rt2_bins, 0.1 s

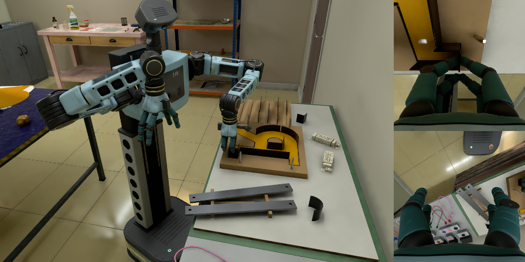R 337 -271 326, 0 0 -100, 0 100 0, 112, tips 19 -66 131, 19 66 131, -19 66 131, -19 -66 131. L 375 79 85, 0 0 -100, 41 -91 0, 0, tips 19 6 131, 19 -7 130, -19 -5 130, -19 6 130. Base. Camera 957 -815 794, -56 66 -50, 77 63 -3

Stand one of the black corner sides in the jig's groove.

0 128 128 128 128 128 128 0 128 128 128 128 128 128 128 128 128 128 128 128 127 128 128 128 128 128 255 128 128 128 128 128 128 128 128 128 128 128 128 128 128 128
